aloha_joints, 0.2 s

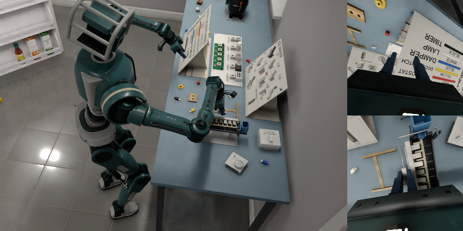R joints 73 33 -79 88 54 -89 -97, 569 -191 131, 32 -19 -93, -50 -87 1, 11. L joints 74 63 -81 111 58 -59 39, 539 260 174, 57 -14 -81, 26 97 2, 44. Torso joints 423. Base. Camera -149 -1064 1371, 29 58 -76, 92 -38 6
[1.283, 1.099, -1.407, 1.935, 1.020, -1.022, 0.684, 0.40, 1.271, 0.576, -1.374, 1.539, 0.942, -1.555, -1.690, 0.10, 0.423, 0.000, 0.000, 0.000]

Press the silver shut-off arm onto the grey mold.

[1.273, 1.059, -1.415, 1.939, 1.008, -1.053, 0.712, 0.40, 1.270, 0.578, -1.374, 1.543, 0.942, -1.554, -1.688, 0.46, 0.423, 0.000, 0.000, 0.000]
